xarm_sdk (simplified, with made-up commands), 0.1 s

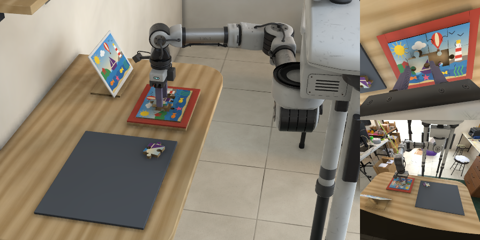R 657 -313 57, 0 1 -100, -6 -100 -1, 48. Base. Camera 312 1278 1030, 15 -83 -54, -99 -17 -2
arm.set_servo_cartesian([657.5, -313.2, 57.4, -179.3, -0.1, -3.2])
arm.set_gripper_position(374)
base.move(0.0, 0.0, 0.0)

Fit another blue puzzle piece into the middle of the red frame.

arm.set_servo_cartesian([654.1, -318.6, 51.6, -179.4, -0.1, -3.0])
arm.set_gripper_position(297)
